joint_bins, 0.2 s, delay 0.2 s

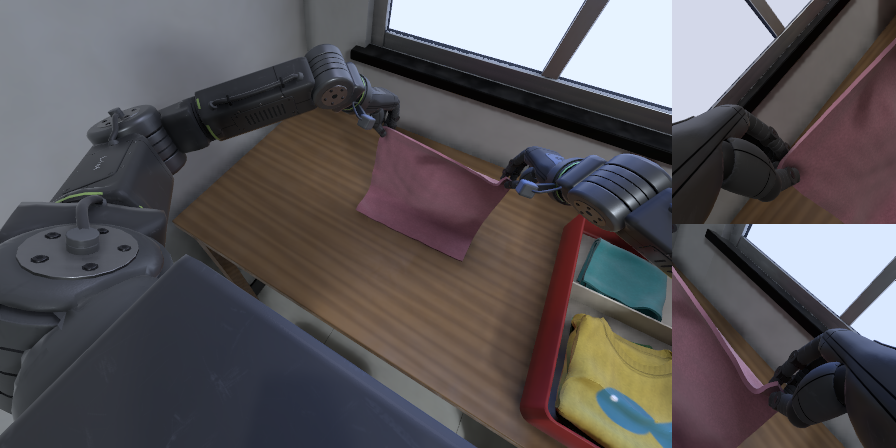R joints 70 38 -78 104 40 -53 58, 585 -41 199, 17 23 -96, 91 33 24, 0, tips 13 36 103, 19 48 105, 3 48 105, -11 41 102, -24 43 92. L joints 54 55 -54 105 55 -54 26, 586 216 199, 16 -11 -98, -92 34 -19, 0, tips 13 -36 103, 18 -48 105, 3 -46 104, -11 -43 102, -23 -45 92. Torso joints 716. Base. Head 32 57. Camera 113 38 613, 46 29 -84, 53 -85 0

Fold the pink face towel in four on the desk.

126 123 127 116 127 135 124 0 128 128 128 128 128 128 128 128 128 128 128 128 128 128 128 128 122 127 115 129 134 121 0 128 128 128 128 128 128 128 128 128 128 128 128 128 128 128 128 128 128 128 128 128
